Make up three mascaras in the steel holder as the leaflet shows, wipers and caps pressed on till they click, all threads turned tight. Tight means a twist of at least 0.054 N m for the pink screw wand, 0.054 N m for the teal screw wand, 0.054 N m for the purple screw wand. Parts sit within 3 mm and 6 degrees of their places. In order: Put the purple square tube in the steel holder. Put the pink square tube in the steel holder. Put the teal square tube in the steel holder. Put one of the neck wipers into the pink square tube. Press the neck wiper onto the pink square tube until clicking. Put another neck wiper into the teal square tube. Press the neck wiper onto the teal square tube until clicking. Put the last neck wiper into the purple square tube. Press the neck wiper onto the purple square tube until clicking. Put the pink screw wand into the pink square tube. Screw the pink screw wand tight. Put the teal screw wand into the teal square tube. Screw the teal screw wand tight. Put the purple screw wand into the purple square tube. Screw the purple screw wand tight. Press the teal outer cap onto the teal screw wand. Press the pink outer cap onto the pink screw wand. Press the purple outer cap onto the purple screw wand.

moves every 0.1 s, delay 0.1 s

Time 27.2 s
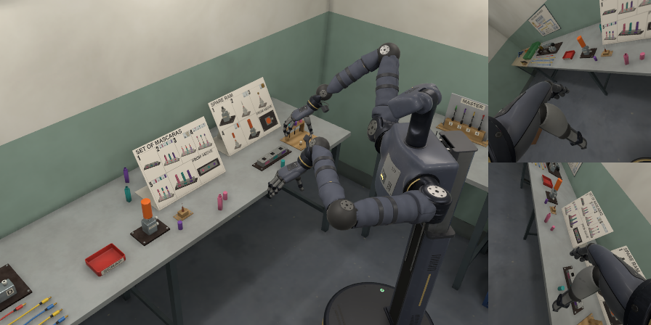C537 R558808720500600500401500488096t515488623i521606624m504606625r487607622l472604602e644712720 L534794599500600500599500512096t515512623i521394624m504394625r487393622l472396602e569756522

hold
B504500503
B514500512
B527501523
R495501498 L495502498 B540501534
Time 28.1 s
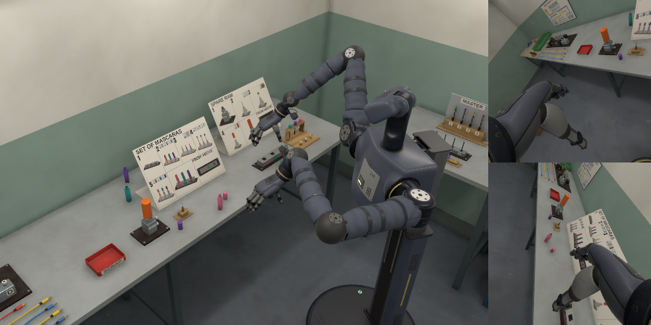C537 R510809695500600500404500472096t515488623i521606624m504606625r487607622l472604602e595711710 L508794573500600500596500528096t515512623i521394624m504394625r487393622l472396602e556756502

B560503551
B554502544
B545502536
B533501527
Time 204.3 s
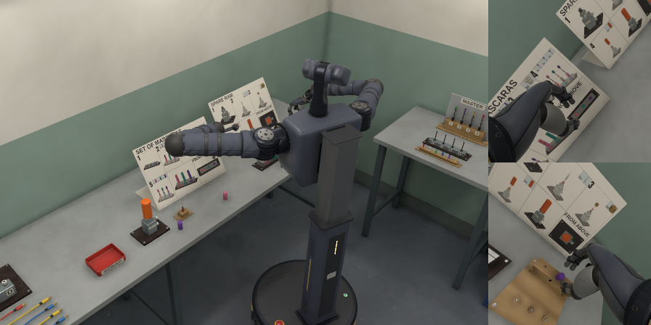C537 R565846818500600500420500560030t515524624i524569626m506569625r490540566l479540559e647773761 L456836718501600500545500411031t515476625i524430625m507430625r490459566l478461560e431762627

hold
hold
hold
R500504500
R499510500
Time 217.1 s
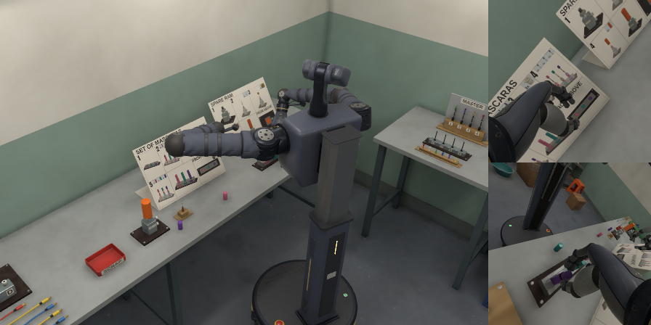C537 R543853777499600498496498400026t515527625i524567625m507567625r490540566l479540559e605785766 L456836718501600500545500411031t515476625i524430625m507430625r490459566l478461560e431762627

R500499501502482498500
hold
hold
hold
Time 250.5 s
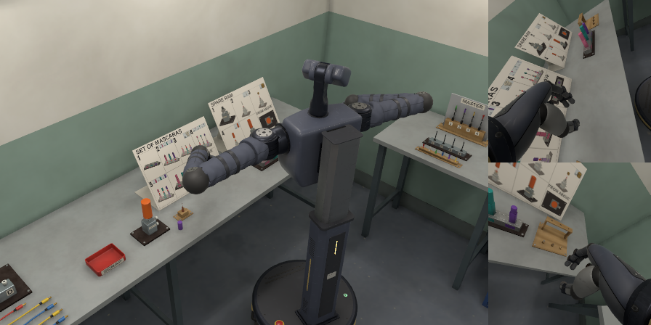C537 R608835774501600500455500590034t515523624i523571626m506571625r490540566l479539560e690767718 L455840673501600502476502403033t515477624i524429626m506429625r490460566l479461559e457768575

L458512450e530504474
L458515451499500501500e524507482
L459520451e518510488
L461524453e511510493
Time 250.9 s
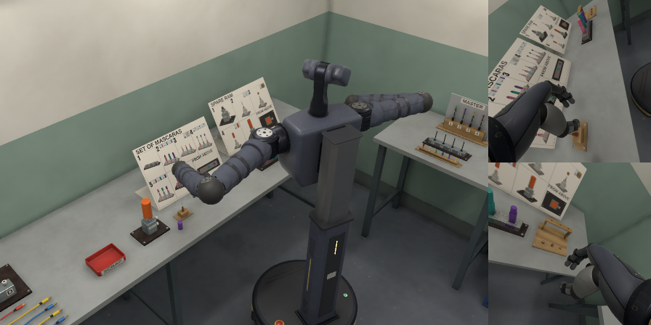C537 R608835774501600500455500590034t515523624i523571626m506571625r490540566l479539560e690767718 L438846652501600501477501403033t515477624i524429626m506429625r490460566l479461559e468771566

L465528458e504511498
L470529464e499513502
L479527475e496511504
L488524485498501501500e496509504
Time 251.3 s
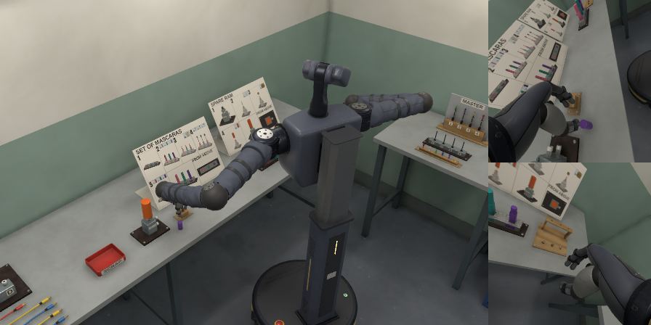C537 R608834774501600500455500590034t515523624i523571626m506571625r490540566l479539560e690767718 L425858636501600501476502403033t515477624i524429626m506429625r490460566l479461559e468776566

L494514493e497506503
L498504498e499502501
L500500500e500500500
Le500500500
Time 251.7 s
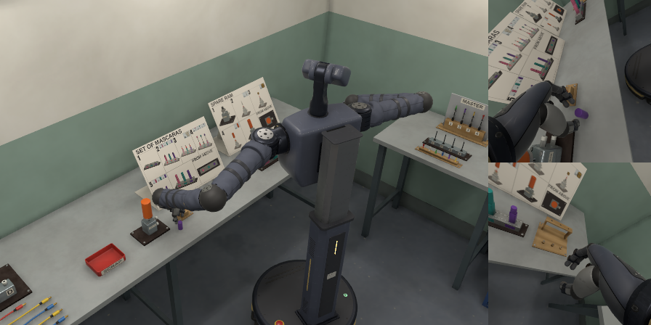C537 R608835774501600500455500590034t515523624i523571626m506571625r490540566l479539560e690767718 L424862634500600500475500403033t515477624i524429626m506429625r490460566l479461559e468777567

hold
hold
L502503500501500500500
L503507500
L503515499
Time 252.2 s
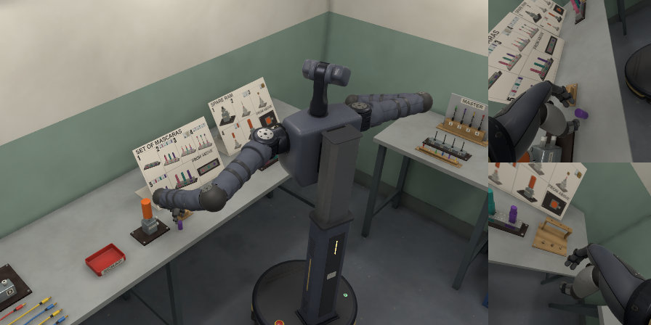C537 R608835774501600500455500590034t515523624i523571626m506571625r490540566l479539560e690767718 L424863635500600500475500403033t515477624i524429626m506429625r490460566l479461559e468778567

L501520499
L500516500
L500508500
hold
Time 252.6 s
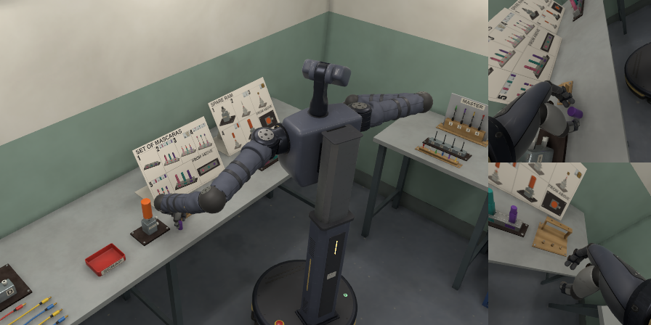C537 R608835774501600500455500590034t515523624i523571626m506571625r490540566l479539560e690767718 L425869634500600500476500403033t515477624i524429626m506429625r490460566l479461559e467780568

L500500500
hold
hold
Lt500496500i500505500m500503501
Lt500488500i500513500m500511501
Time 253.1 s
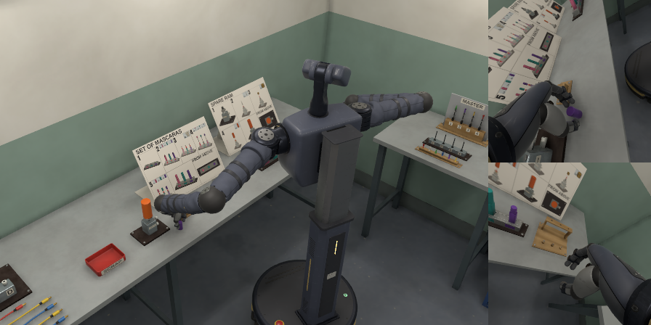C537 R608835774501600500455500590034t515523624i523571626m506571625r490540566l479539560e690767718 L425869634500600500475500403033t515477624i524429626m506429625r490460566l479461559e467781568

Li500513500m500511500
Lt500490500i500507500
Lt500500499
Lt501492497i498505498m500504498r500500499l500500499
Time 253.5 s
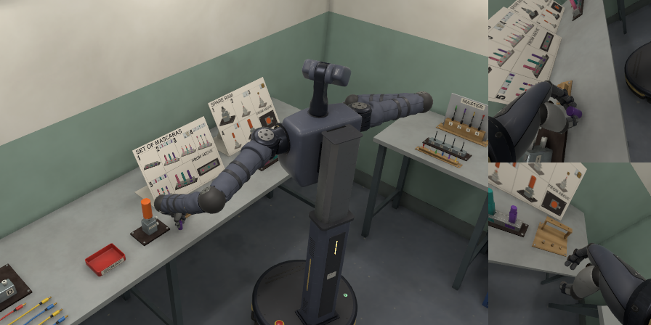C537 R608835774501600500455500590034t515523624i523571626m506571625r490540566l479539560e690767718 L425869634500600500476500403015t515469625i525439626m506438626r490460566l479461559e467780568

Lt502484494i498510496m499507496r500500497l500500498
Lt503478492i498512495m499509495l501500497
L501498501i498511496m499509496r500500497
L504485505m500508497r500500497l501499497
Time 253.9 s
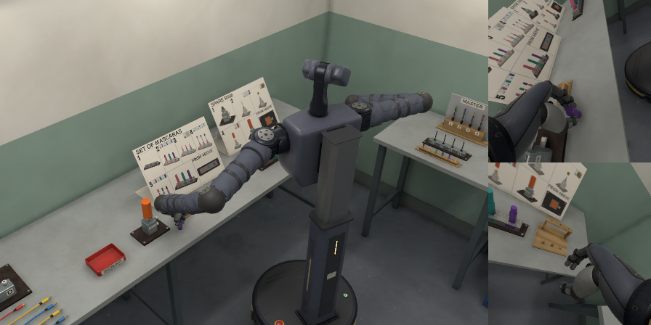C537 R608835774501600500455500590034t515523624i523571626m506571625r490540566l479539560e690767718 L425869634500600500476500403012t515468624i524441625m506440624r490460564l479461558e467780568

L509471511t502480493
L519463522r500500497l500500498
L529463534r500500497l500500498
L535465542
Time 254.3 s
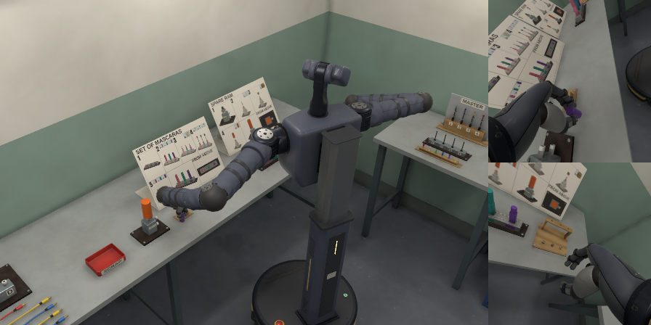C537 R608835774501600500455500590034t515523624i523571626m506571625r490540566l479539560e690767718 L431857641500600500476500403012t515467624i524440625m506440625r490460560l479461554e468773566

L537467545
L539471547r500499498l500499498
L540475548e480492515
L541479549e475497521
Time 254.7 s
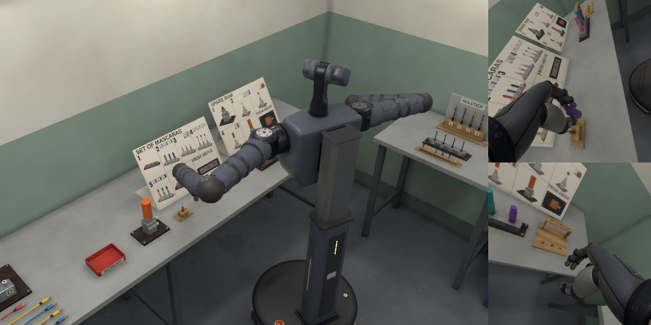C537 R608835774501600500455500590034t515523624i523571626m506571625r490540566l479539560e690767718 L444845658500600500475500403012t515467624i524440625m506440625r490460558l479460553e464767568

L542482550r499499499l500499499e468499529
L543487551500499499500e462501539
L543491551
L543495551r500498499
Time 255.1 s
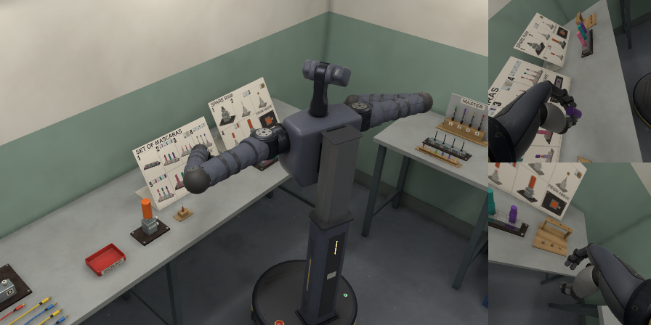C537 R608835774501600500455500590034t515523624i523571626m506571625r490540566l479539560e690767718 L462838680500600500475500403012t515467624i524440625m506440625r490459556l478459551e451767581

L543498551
L543499552e467503582
L543499552
L543499552
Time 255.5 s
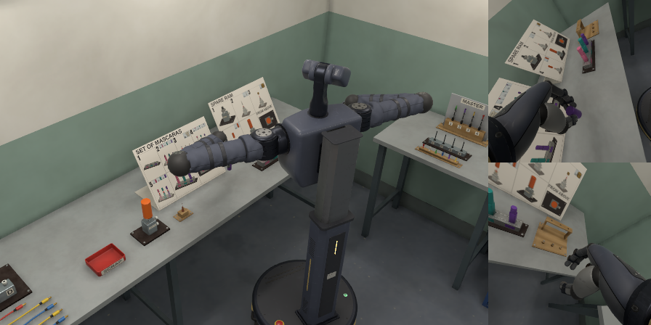C537 R608834774501600500455500590034t515523624i523571626m506571625r490540566l479539560e690767718 L482836704500600500476500403012t515467624i524440625m506440625r490457556l478459551e432769620

L545500551
L544499552
L544499552e515504580
L544499551
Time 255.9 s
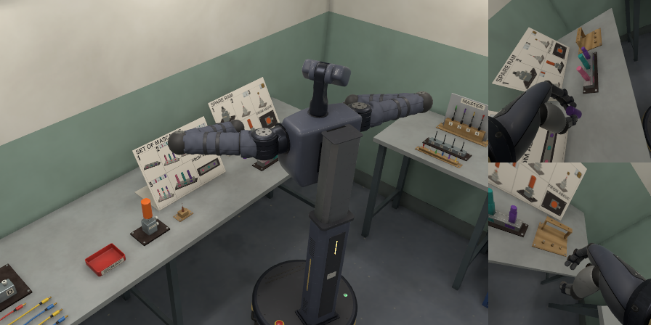C537 R608835774501600500455500590034t515523624i523571626m506571625r490540566l479539560e690767718 L500836727500600500476500403012t515467624i524440625m506440625r490457556l478459551e434772657

L544500551
L544500551
L543499551e538503557
L543499551e540501551
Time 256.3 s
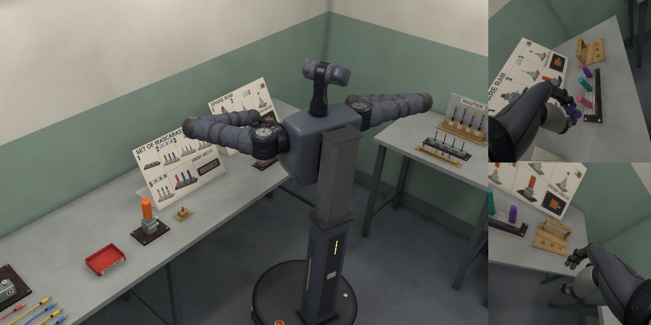C537 R608835774501600500455500590034t515523624i523571626m506571625r490540566l479539560e690767718 L517836746500600499476499403012t515467624i524440625m506440625r490457556l478459551e444774678

L542500551e544503546
L540503548e544505539
L535507542e541506531
L525512531
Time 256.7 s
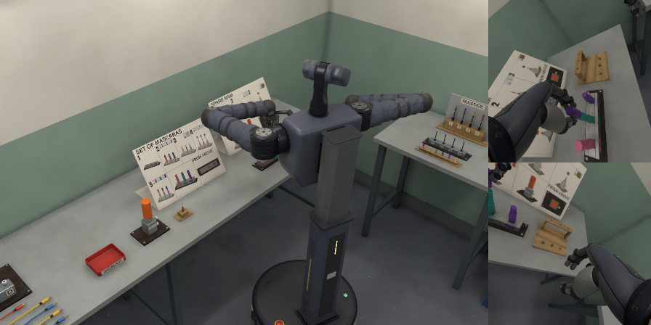C537 R608835774501600500455500590034t515523624i523571626m506571625r490540566l479539560e690767718 L536837770500600499476499403012t515467624i524440625m506440625r490457556l478459551e467776702

L516514520
L506510510
hold
hold
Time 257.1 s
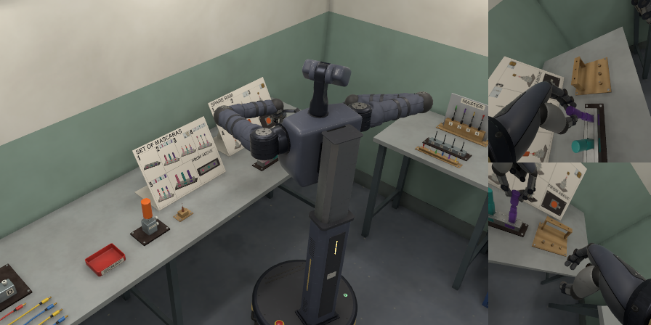C537 R608835774501600500455500590034t515523624i523571626m506571625r490540566l479539560e690767718 L543841778500600499476499403012t515467624i524440625m506440625r490457556l478459551e473778706

L499500499
L500501499501500500500
L500502499502500499500
L500504498503500499500
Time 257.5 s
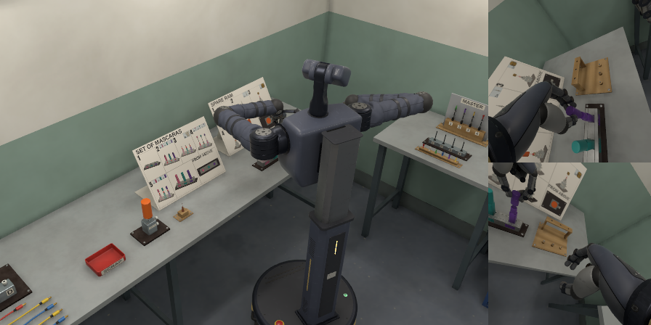C537 R608835774501600500455500590034t515523624i523571626m506571625r490540566l479539560e690767718 L543842778500600501476501403012t515467624i524440625m506440625r490457556l478459551e472779705

L500505497503500498500
L501504497
L500504499
L500504500i498512495m500508497
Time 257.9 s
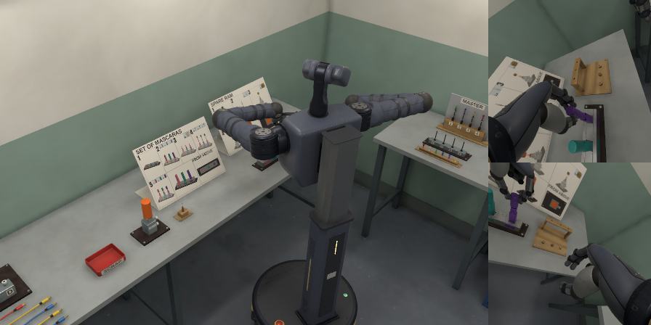C537 R608835774501600500455500590034t515523624i523571626m506571625r490540566l479539560e690767718 L543843777503600504476504403012t515467624i524440625m506440625r490457556l478459551e471781704

L500505500
L500505500
L500505500
L500505499
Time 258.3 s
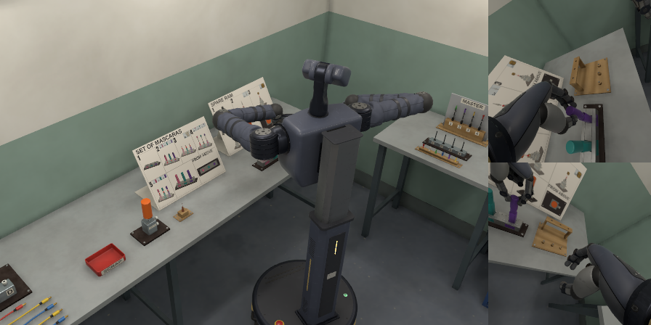C537 R608835774501600500455500590034t515523624i523571626m506571625r490540566l479539560e690767718 L543845777502600504476504403012t514467624i525441625m506440625r490457556l478459551e471782704

L500506499
L500506500
L500505500
L499505500
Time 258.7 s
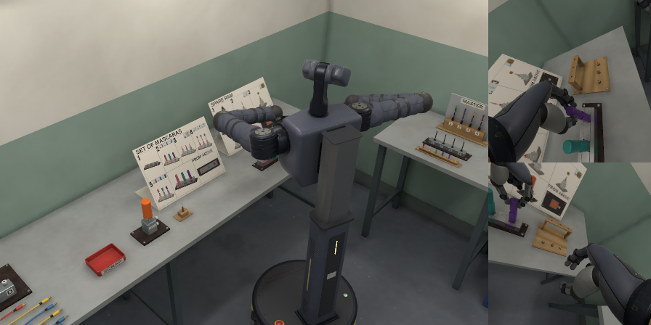C537 R608835774501600500455500590034t515523624i523571626m506571625r490540566l479539560e690767718 L543848777503600504476504403012t514467624i525441625m506440625r490457556l478459551e472784704

L499505500
L500505500
L500505500t504480493
L500506500e501498501
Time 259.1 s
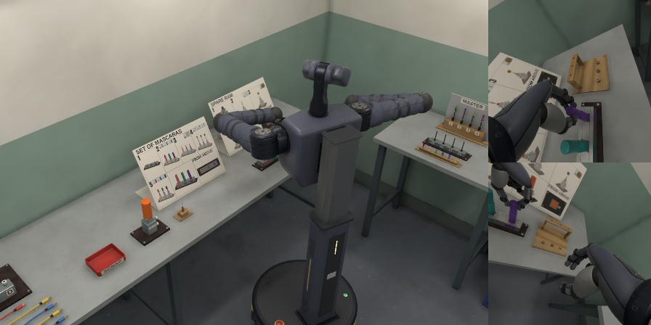C537 R608835774501600500455500590034t515523624i523571626m506571625r490540566l479539560e690767718 L543850777502600504476504403012t514467624i525441625m506440625r490457556l478459551e472785704

L500508499e502500501
L500510499e502504500
L499510500e501506499
L499500500
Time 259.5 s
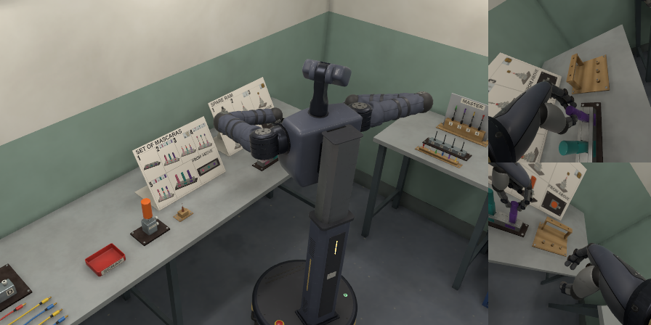C537 R608834773501600500455500590034t515523624i523571626m506571625r490540566l479539560e690767718 L543850777503600505476505403012t515467623i525441625m506440625r490457556l478459551e472785704

hold
hold
hold
hold
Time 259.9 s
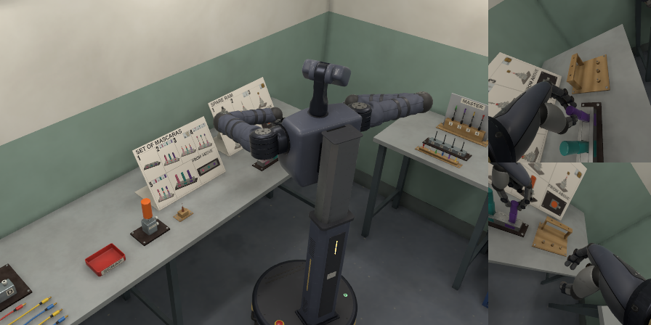C537 R608835774501600500455500590034t515523624i523571626m506571625r490540566l479539560e690767718 L543850777503600504476504403012t515467624i525441625m506440625r490457556l478459551e472785704

hold
hold
L500501499t503486496i498508498m500506498
Lt501496499i499502499m500502499
L499500500t500501500i500499500m500499500
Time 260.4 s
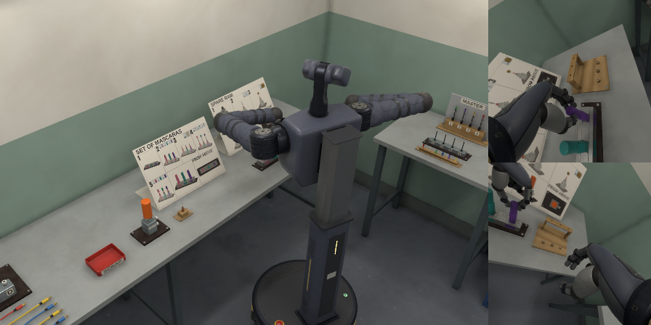C537 R608835774501600500455500590034t515523624i523571626m506571625r490540566l479539560e690767718 L543850777502600504476504403012t515467624i525440625m506439625r490457556l478459551e472785704

L499498500t500502500i500498500m500498500
L499486500t500503500i500497500m500497500
L498473498499500501500t500504500i500495500m500495500
L491463490t500508500i500491500m500491500r500501502l501502503e487474497
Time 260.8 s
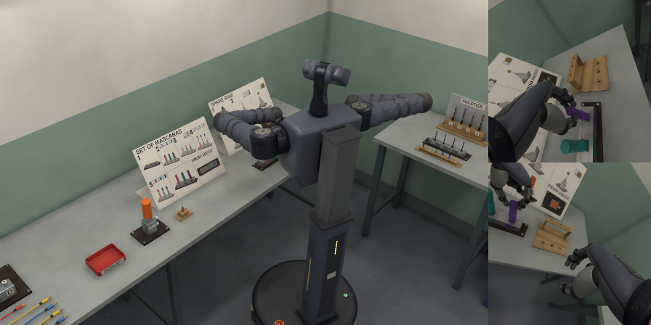C537 R608835774501600500455500590034t515523624i523571626m506571625r490540566l479539560e690767718 L542846777502600504476504403018t515470624i525437625m507437625r490457556l478459551e471781704

L484461481498500501500t500506500i499493500m500493500r500502506l500502505
L477465475498500501500r500502504l500501504
L475471473498500501500r500502506l500500502
L478478476498500501500r500501505l501500502
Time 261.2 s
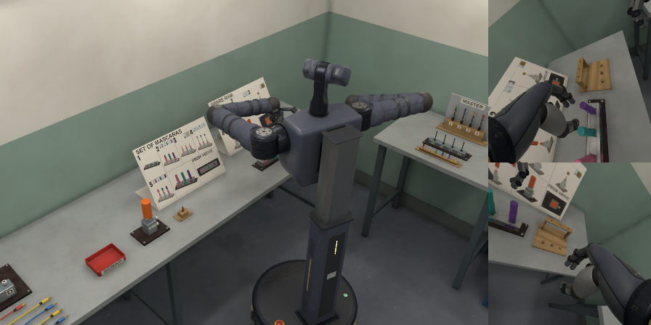C537 R608835774501600500455500590034t515523624i523571626m506571625r490540566l479539560e690767718 L537833770501600502476502403032t515477624i524430625m507429625r490459560l478461555e464773700

L483484481
L491491489
Lr500500501l500500502
Lr500500501
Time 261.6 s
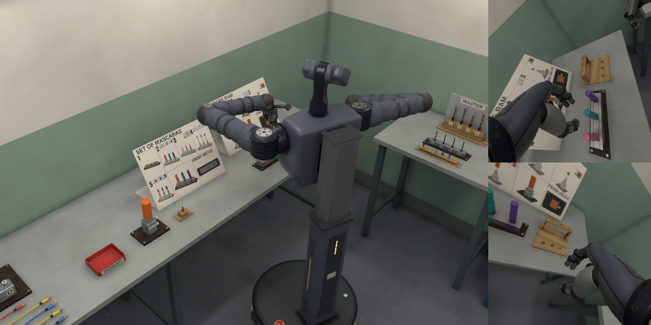C537 R608835774501600500455500590034t515523624i523571626m506571625r490540566l479539560e690767718 L530825762500600501476501403032t515477624i524430625m507429625r490460565l479461557e456769694

Ll500500502
hold
hold
hold
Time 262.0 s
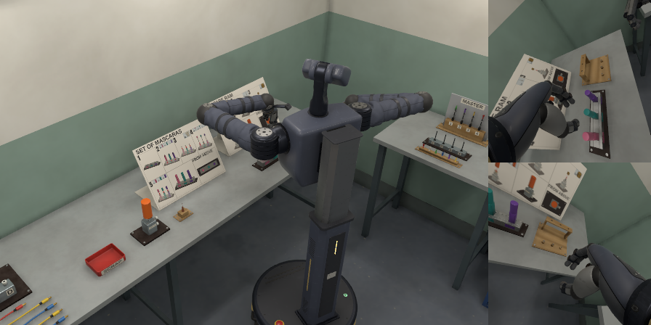C537 R608835774501600500455500590034t515523624i523571626m506571625r490540566l479539560e690767718 L530825762500600500476500403033t515477624i524430625m507429625r490460566l478461559e456769694

hold
hold
hold
hold
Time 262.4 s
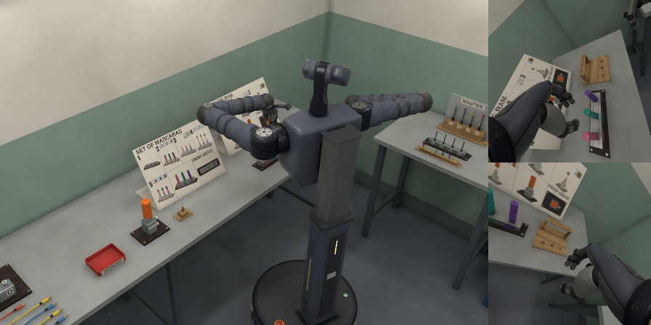C537 R608835774501600500455500590034t515523624i523571626m506571625r490540566l479539560e690767718 L530825762500600500476500403033t515477624i524430625m507429625r490460566l478461559e456769694

hold
hold
hold
hold
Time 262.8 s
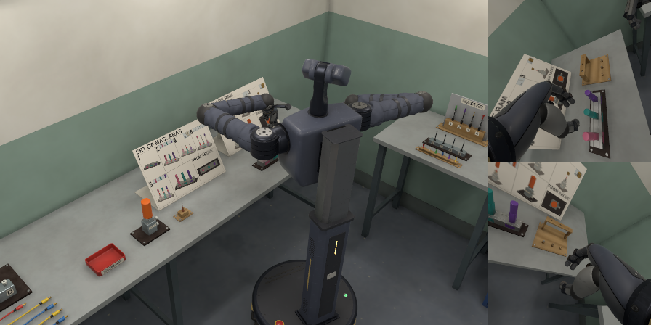C537 R608835774501600500455500590034t515523624i523571626m506571625r490540566l479539560e690767718 L530825762500600500476500403033t515477624i524430625m507429625r490460566l478461559e456769694

done
